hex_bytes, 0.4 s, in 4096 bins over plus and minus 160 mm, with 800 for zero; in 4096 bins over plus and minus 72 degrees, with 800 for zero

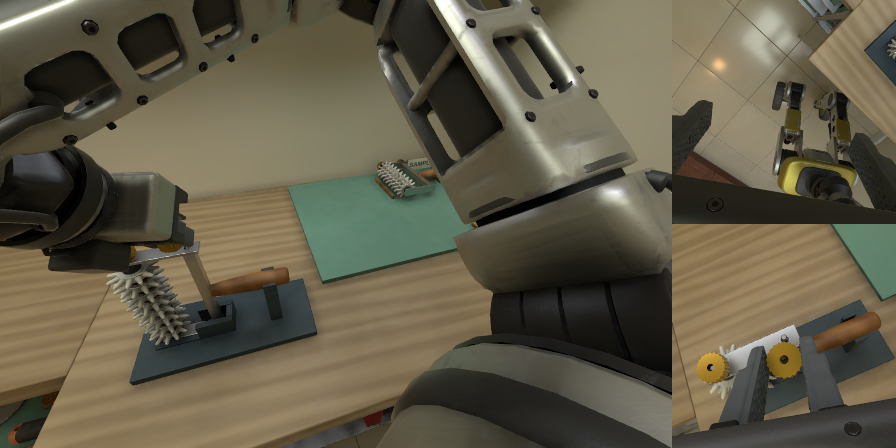R -190 192 234, -5 77 63, 100 0 8, 26. L -396 -30 -27, 0 100 0, 70 0 72, 110. Base. Head -46 37. Camera 1271, 0 60 80, 100 0 0

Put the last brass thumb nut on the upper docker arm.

8A17FE8B57FE80B801D5B800800800800800800000800800800800800
